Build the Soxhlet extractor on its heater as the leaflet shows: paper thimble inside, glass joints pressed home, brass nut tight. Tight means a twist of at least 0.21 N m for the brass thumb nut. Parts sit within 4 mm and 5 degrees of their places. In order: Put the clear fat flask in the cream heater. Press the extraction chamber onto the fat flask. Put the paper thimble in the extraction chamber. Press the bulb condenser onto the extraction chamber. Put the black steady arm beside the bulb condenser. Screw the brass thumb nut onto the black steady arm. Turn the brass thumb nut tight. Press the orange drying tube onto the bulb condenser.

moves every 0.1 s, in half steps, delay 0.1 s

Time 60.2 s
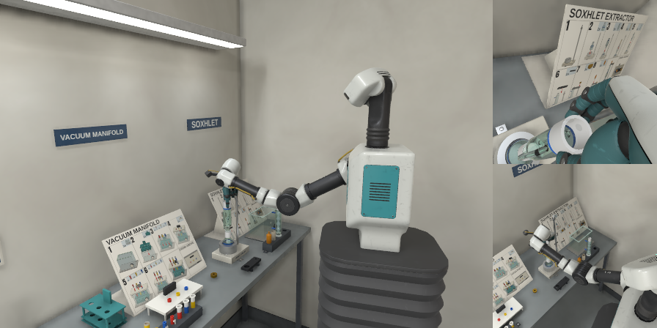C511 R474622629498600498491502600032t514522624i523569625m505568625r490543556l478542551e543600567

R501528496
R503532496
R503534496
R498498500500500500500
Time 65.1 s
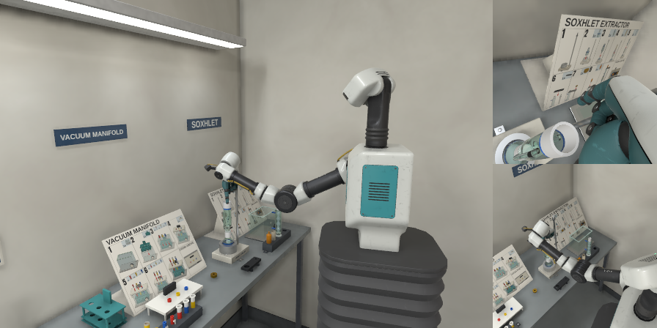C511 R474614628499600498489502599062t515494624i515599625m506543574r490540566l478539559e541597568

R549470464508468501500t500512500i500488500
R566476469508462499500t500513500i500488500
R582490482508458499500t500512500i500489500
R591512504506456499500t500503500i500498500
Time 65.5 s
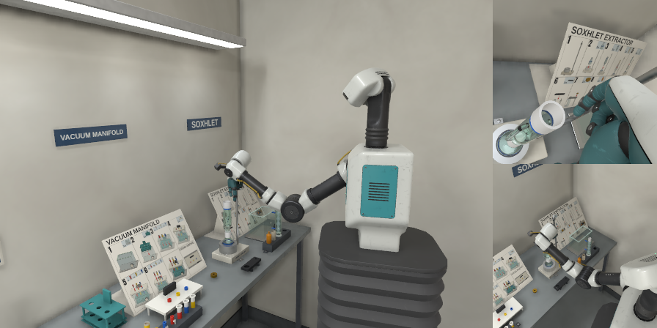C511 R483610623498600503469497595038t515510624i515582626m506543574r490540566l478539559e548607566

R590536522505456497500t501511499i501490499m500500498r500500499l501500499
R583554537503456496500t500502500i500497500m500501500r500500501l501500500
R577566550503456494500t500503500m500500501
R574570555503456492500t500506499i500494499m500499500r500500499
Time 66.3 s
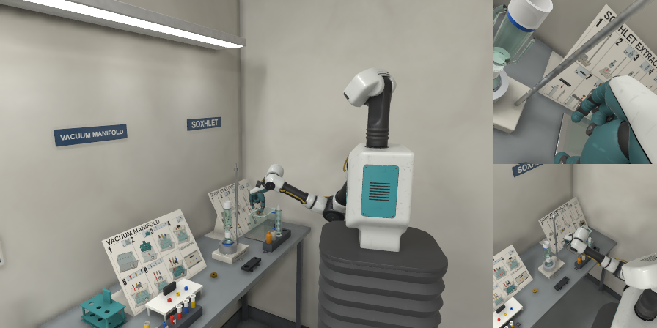C511 R513632639503599510422496563025t515519624i515575625m506543574r490540566l479539559e596618592

R563570556516462489500i500501500
R560568551520464487500
R556568548523466486500
R550572541525470486500
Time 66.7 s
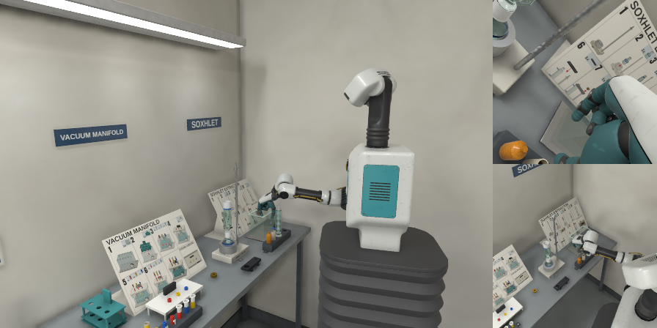C511 R525646650507597522409497542026t515518624i515576626m506544574r490540566l479539559e617609602

R543578534522476488500
R531574522518484491500
R517562509
R504540501
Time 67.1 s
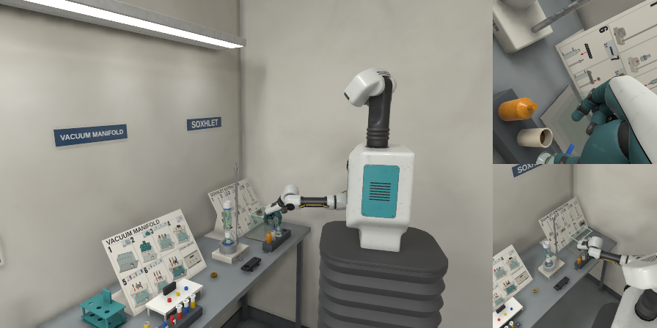C511 R532660657510593536404500528027t515518624i515576626m506544574r490540566l479539559e623609600

R498520498
hold
hold
R500496498500498500500
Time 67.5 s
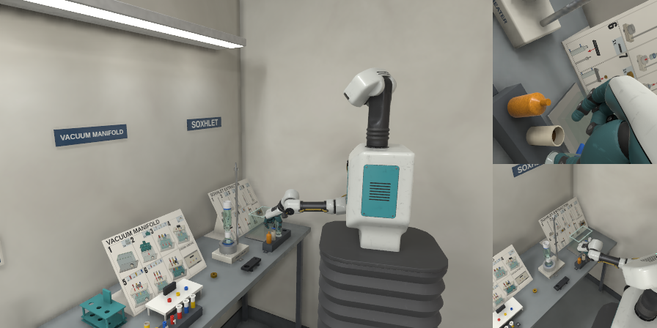C511 R532664657510593536404500528027t515518624i515576626m506544574r490540566l479539559e622613597

hold
hold
R498512498t500505500i500495500
R498526498
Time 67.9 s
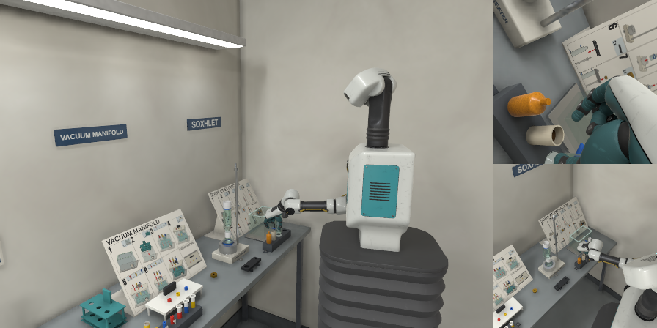C511 R532664657510593536404499527026t515518624i515576626m506544574r490540566l479539559e622613597

R499534496i500494500
R500530498t499504500i500494500
R500516498i500494500
R500506498t500504500i500494500
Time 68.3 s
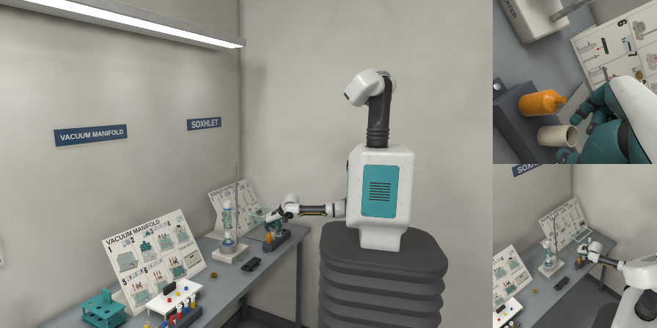C511 R532670657510593536404500527017t515524624i515569626m506544574r490540566l479539559e620616594

Rt500504500i500494500
Rt500504500i500494500
Rt500502500i500498500
Rt501503499i501496498m500500499r500500499
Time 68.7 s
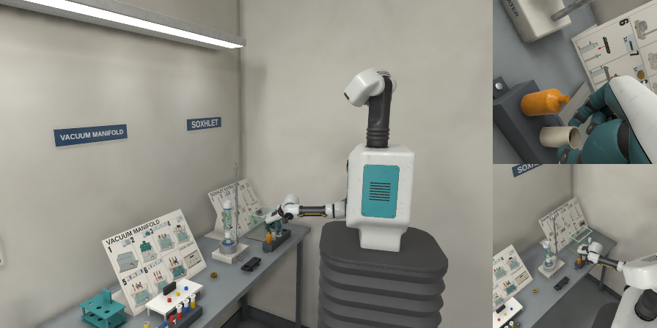C511 R532671657510593536404499527011t515527625i515564626m506544574r490540566l479539559e620616594

Rm500500498r500500498l500500498
Rt500503499r500500497
Ri500497500m500500498l500500498
hold
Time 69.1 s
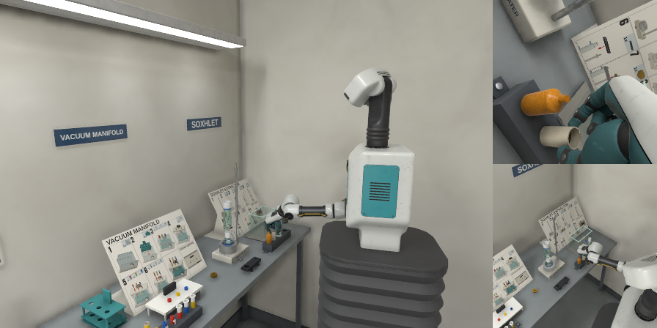C511 R532671657510593536404500527012t515527624i515563625m506544572r490540564l479539557e620616594

hold
hold
R500474498
R500450498
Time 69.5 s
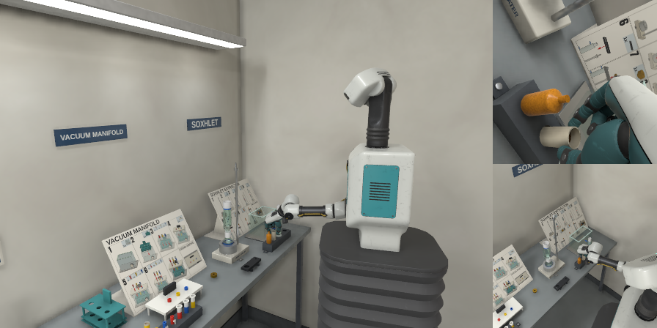C511 R532671657510593536404499527011t515527624i515563626m506544571r490540563l479539557e620616594

R498426500
R496418499
R484402501498500500500m500500499r500501499
R472390499494502499500
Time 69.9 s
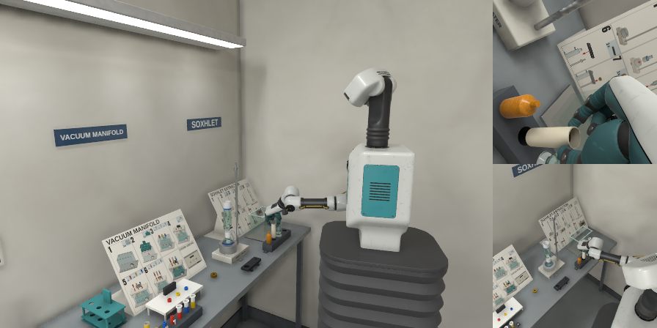C511 R532658657510593536404499527011t515527624i515563626m506544571r490540563l479539557e623610599

R458386485486502502500
R447392466477502504500
R440402447474502508500
R438408438476502508500
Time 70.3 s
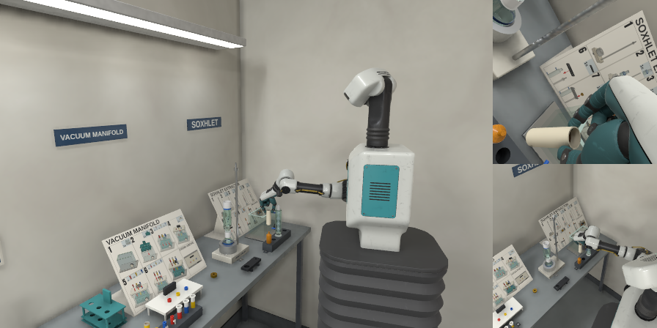C511 R524638654508596526404501528011t515527624i515563626m506544570r490541563l479539557e619601607

R439414432481500507500
R437414430485500505500
R435416428489498502500
R433414429
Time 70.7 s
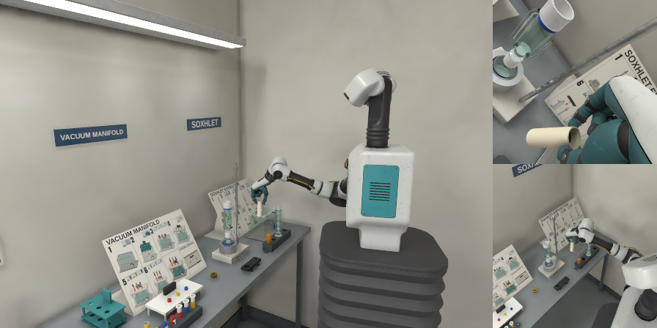C511 R512622641504599515404500529011t515527624i515563626m506544570r490541563l479539557e606604606

R430414433500500500500
R427416439504500501500
R420416445508500499500
R417416455513500496500
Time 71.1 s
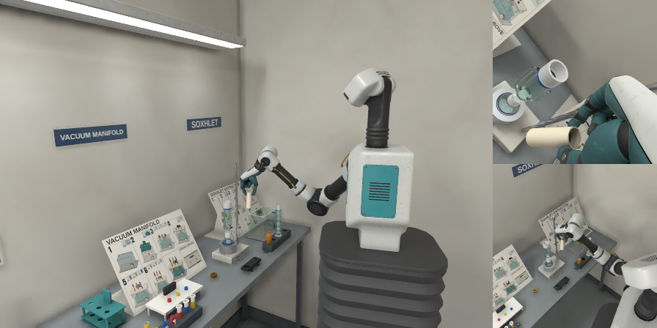C511 R497605629503599515404499528011t515527624i515563626m506544570r490541563l479539557e572610591

R409418472517500493500
R405424487522500490500
R411452501527498486500
R423482509527498486500
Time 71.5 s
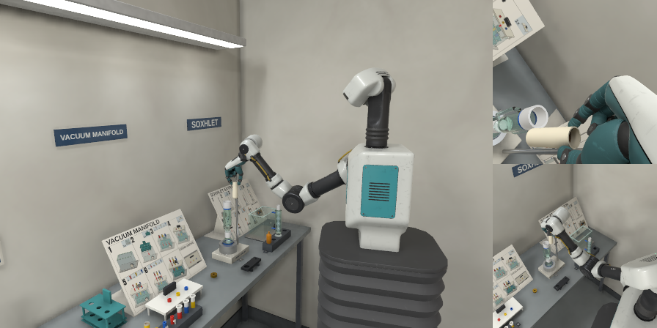C511 R482592626508596525404501528011t515527624i515563626m506544570r490541563l479539557e551602580

R452514510
R481528507511500498500
R499524504
R504512501
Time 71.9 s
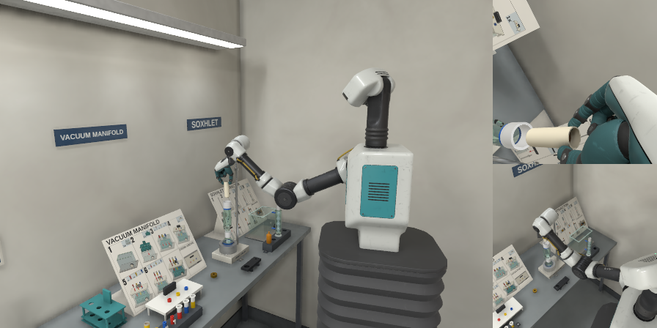C511 R473595628513593535404504527011t515527624i515563626m506544570r490541563l479539557e542595573

hold
hold
hold
hold
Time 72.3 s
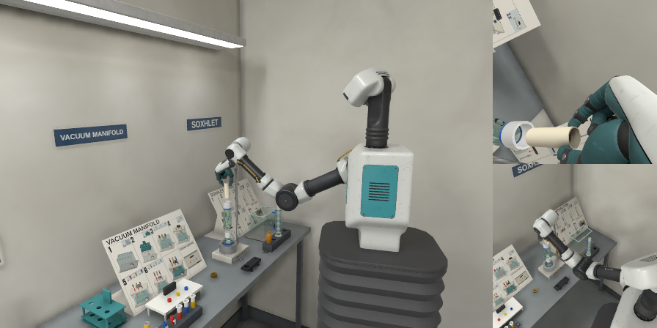C511 R473596628513593536404503528011t515527624i515563626m506544570r490541563l479539557e543597572

hold
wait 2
R505496497
hold
hold
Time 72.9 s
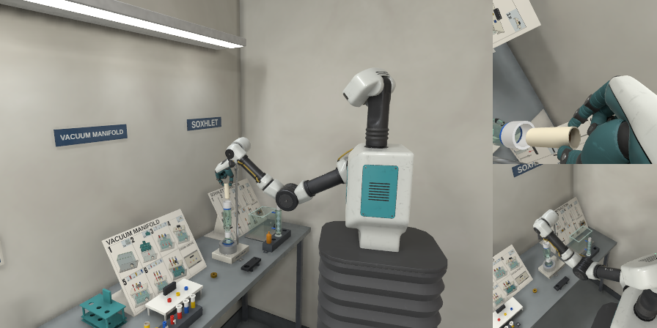C511 R473596628513593536404503528011t515527624i515563626m506544570r490541563l479539557e543597572

Rt501502500
hold
hold
R499510496
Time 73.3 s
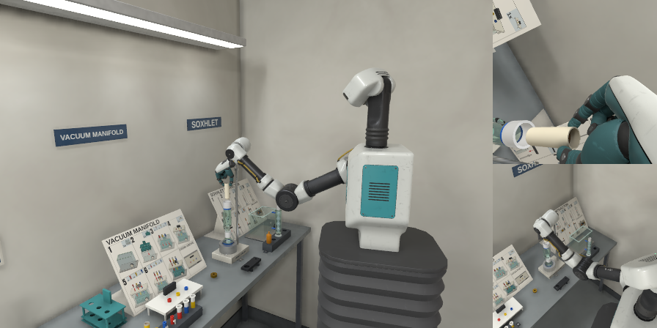C511 R474596628513593536404503528012t515526625i515563626m506544570r490541563l479539557e543597572

R497524495
R497536495
R498536498
R500538498
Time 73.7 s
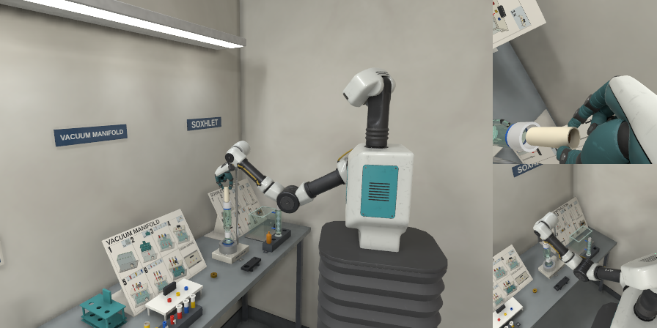C511 R473602628513593535404503528012t515526625i515563626m506544570r490541563l479539557e545600571

R502538498
R503538496
R503536496
R503534496
